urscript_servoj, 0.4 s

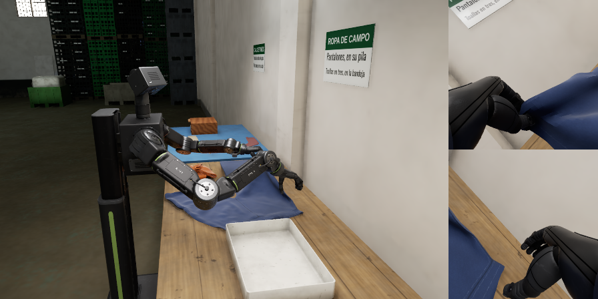R joints 50 34 -37 85 38 -66 19, 668 -222 922, 17 3 -99, 97 17 17, 59, tips 13 3 104, 17 75 105, 3 75 105, -10 76 102, -23 75 92. L joints 38 44 -43 95 21 -24 35, 665 191 922, 61 -22 -76, -72 26 -65, 0, tips 14 -30 105, 18 -42 105, 4 -42 106, -10 -39 102, -23 -40 91. Torso joints 686. Base. Camera 202 -1433 1470, 14 95 -28, 99 -15 -1
servoj([0.8748, 0.5971, -0.6425, 1.4859, 0.6681, -1.1517, 0.3324]) # right
rq_move(67) # right
set_thumb([0.013, 0.003, 0.104]) # right
set_index([0.017, 0.075, 0.105]) # right
set_middle([0.003, 0.075, 0.105]) # right
set_ring([-0.010, 0.076, 0.102]) # right
set_little([-0.023, 0.075, 0.092]) # right
servoj([0.6718, 0.7599, -0.7533, 1.6504, 0.3687, -0.4229, 0.6113]) # left
rq_move(255) # left
set_thumb([0.014, -0.030, 0.105]) # left
set_index([0.018, -0.042, 0.105]) # left
set_middle([0.004, -0.042, 0.106]) # left
set_ring([-0.010, -0.039, 0.102]) # left
set_little([-0.023, -0.040, 0.091]) # left
set_torso([0.686])
set_base([0.000, 0.000, 0.0000])

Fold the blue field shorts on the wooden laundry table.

servoj([0.8742, 0.5979, -0.6424, 1.4884, 0.6673, -1.1525, 0.3338]) # right
set_middle([0.003, 0.076, 0.105]) # right
set_little([-0.023, 0.078, 0.091]) # right
servoj([0.6344, 0.7769, -0.7292, 1.7017, 0.3494, -0.4401, 0.6268]) # left
set_thumb([0.017, -0.065, 0.086]) # left
set_index([0.015, -0.021, 0.095]) # left
set_middle([0.004, -0.032, 0.100]) # left
set_ring([-0.010, -0.038, 0.102]) # left
set_base([0.009, 0.000, 0.0003])
